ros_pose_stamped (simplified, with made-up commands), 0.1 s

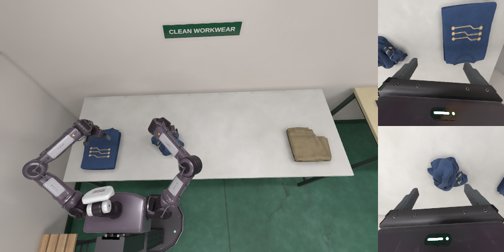R 523 -214 343, 9 1 -100, -18 98 0, 108. L 520 245 342, 8 -1 -100, 17 99 0, 109. Base. Camera 5 -409 1554, 44 4 -90, 1 -100 -4
right_pose: {position: {x: 0.5228, y: -0.2142, z: 0.3428}, orientation: {x: -0.091, y: 0.995, z: 0.003, w: 0.044}}
right_gripper: {position: 0.1079}
left_pose: {position: {x: 0.5195, y: 0.2452, z: 0.3416}, orientation: {x: 0.084, y: 0.996, z: -0.003, w: 0.042}}
left_gripper: {position: 0.1087}
base: {forward: 0.0000, left: 0.0000, turn_left: 0.000}

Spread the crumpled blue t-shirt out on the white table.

right_pose: {position: {x: 0.5227, y: -0.2150, z: 0.3426}, orientation: {x: -0.091, y: 0.995, z: 0.003, w: 0.044}}
left_pose: {position: {x: 0.5194, y: 0.2444, z: 0.3418}, orientation: {x: 0.084, y: 0.996, z: -0.002, w: 0.042}}
base: {forward: 0.0001, left: 0.0093, turn_left: 0.000}
